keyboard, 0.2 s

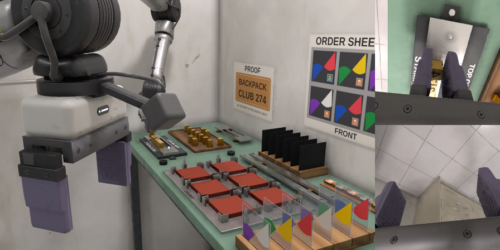R -105 156 338, 0 100 0, -35 0 -94, 94. L -156 376 1419, -13 94 32, 92 0 39, 16. Base. Camera 1326, 0 25 97, 100 2 0

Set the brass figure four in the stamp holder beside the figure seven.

L> f4 s1 x16
